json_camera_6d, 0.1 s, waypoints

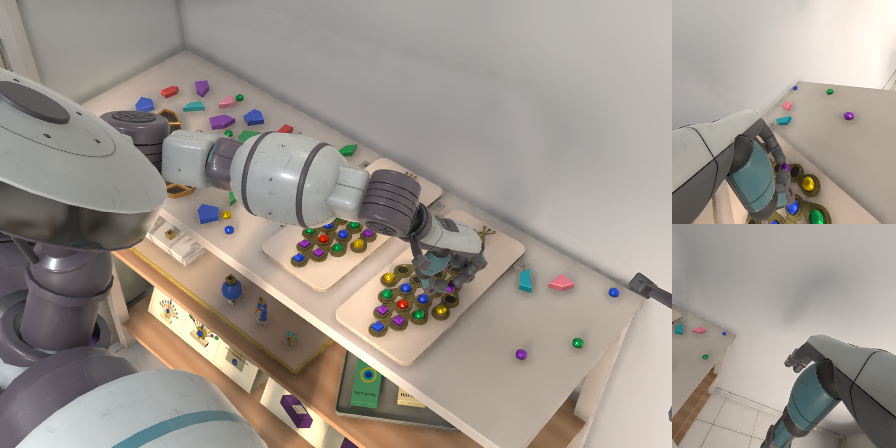R 460 187 983, 1 72 69, 77 -45 45, 119, tips 21 -14 152, 30 130 154, 6 130 155. L 195 107 1398, 1 72 69, -90 31 -31, 3, tips 24 -41 133, 27 -72 135, 9 -56 79. Base. Camera 1083, -1 -72 -69
{"right": {"position": [0.460, 0.187, 0.983], "rotation": [-0.635, -0.530, 0.562, 0.773, -0.445, 0.453], "gripper": 0.119, "thumb": [0.021, -0.014, 0.152], "index": [0.030, 0.130, 0.154], "middle": [0.006, 0.130, 0.155]}, "left": {"position": [0.195, 0.107, 1.398], "rotation": [0.439, 0.620, -0.651, -0.899, 0.307, -0.313], "gripper": 0.003, "thumb": [0.024, -0.041, 0.133], "index": [0.027, -0.072, 0.135], "middle": [0.009, -0.056, 0.079]}, "base": [0.000, 0.000, 0.000]}

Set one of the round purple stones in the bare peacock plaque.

{"right": {"position": [0.459, 0.187, 0.983], "rotation": [-0.635, -0.530, 0.562, 0.773, -0.445, 0.453], "gripper": 0.119, "thumb": [0.021, -0.014, 0.152], "index": [0.030, 0.130, 0.154], "middle": [0.006, 0.130, 0.155]}, "left": {"position": [0.198, 0.113, 1.398], "rotation": [0.439, 0.619, -0.651, -0.898, 0.306, -0.315], "gripper": 0.000, "thumb": [0.026, -0.057, 0.126], "index": [0.030, -0.057, 0.127], "middle": [0.009, -0.055, 0.080]}, "base": [0.000, 0.000, 0.000]}
